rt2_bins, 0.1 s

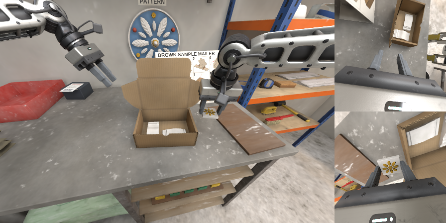R 460 -160 125, 21 -3 -98, 11 99 0, 54. L 527 213 216, 2 -50 -87, -100 -5 0, 40. Base. Head 0 37. Camera 127 0 375, 80 0 -60, 0 -100 0

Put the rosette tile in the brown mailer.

0 133 145 127 128 128 133 143 128 128 128 128 128 128 163 128 128 128 128 128
